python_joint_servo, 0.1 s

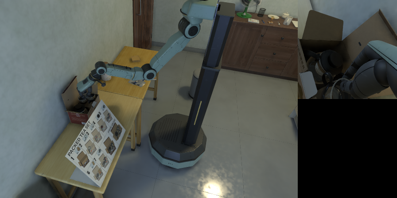R joints -35 35 77 -3 -72 -12, 674 423 878, 14 -10 -99, 72 69 4, 0, tips 19 48 148, 23 63 150, 8 54 76, -13 52 67. Torso joints 607. Base. Camera -54 1312 1881, 20 -70 -68, -95 -31 4
arm.servo_j([-0.619, 0.615, 1.338, -0.044, -1.254, -0.201])
arm.gripper.move(0.000)
arm.move_thumb(0.019, 0.048, 0.148)
arm.move_index(0.023, 0.063, 0.150)
arm.move_middle(0.008, 0.054, 0.076)
arm.move_ring(-0.013, 0.052, 0.067)
torso.move(0.607)
base.move(0.000, 0.000, 0.000)

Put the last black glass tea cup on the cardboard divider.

arm.servo_j([-0.618, 0.599, 1.301, -0.041, -1.199, -0.201])
arm.move_thumb(0.024, 0.075, 0.136)
arm.move_index(0.028, 0.038, 0.137)
arm.move_middle(0.008, 0.053, 0.076)
arm.move_ring(-0.013, 0.051, 0.068)
